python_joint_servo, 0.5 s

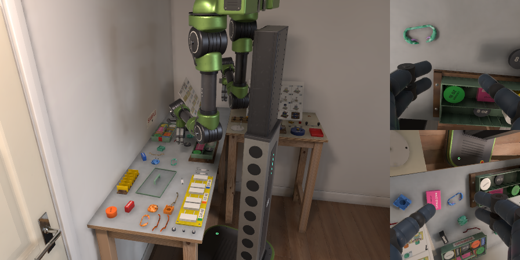R joints 56 -6 126 -6 -101 -163, 254 -473 251, -9 33 -94, -24 91 35, 48, tips 0 -33 145, 12 32 146, -12 32 147. L joints -39 -8 103 25 -63 139, 359 -57 119, 0 0 -100, 26 -97 0, 58, tips 0 38 145, 12 -37 146, -12 -37 146. Torso joints 832. Base. Camera -384 1289 893, 40 -81 -42, -90 -44 -1
right.servo_j([0.983, -0.103, 2.197, -0.109, -1.763, -2.852])
right.gripper.move(0.048)
right.move_thumb(0.000, -0.033, 0.145)
right.move_index(0.012, 0.032, 0.146)
right.move_middle(-0.012, 0.032, 0.147)
left.servo_j([-0.676, -0.132, 1.799, 0.438, -1.107, 2.427])
left.gripper.move(0.058)
left.move_thumb(0.000, 0.038, 0.145)
left.move_index(0.012, -0.037, 0.146)
left.move_middle(-0.012, -0.037, 0.146)
torso.move(0.832)
base.move(0.000, 0.000, 0.000)

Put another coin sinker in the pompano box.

right.servo_j([0.991, -0.091, 2.176, -0.105, -1.759, -2.858])
left.servo_j([-0.688, -0.121, 1.788, 0.427, -1.105, 2.440])
base.move(0.012, -0.042, 0.000)
